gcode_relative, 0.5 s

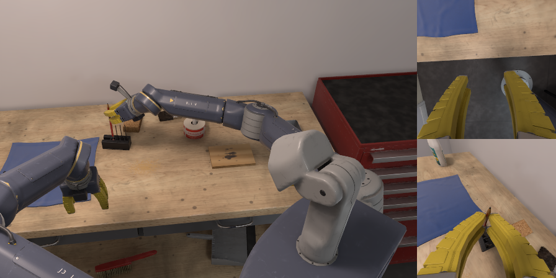R 924 -239 1054, 80 14 -58, 21 -98 5, 3. L 641 68 1057, 19 -15 -97, -62 -79 0, 70. Camera -106 437 1961, 49 -58 -65, -75 -66 2

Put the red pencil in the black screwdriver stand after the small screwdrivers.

T1 G91 G1 X7.7 Y-1.2 Z-11.5 A0.5 B3.2 C0.0 S0.3
T2 G91 G1 X0.0 Y0.0 Z0.0 A0.0 B0.0 C0.0 S69.3
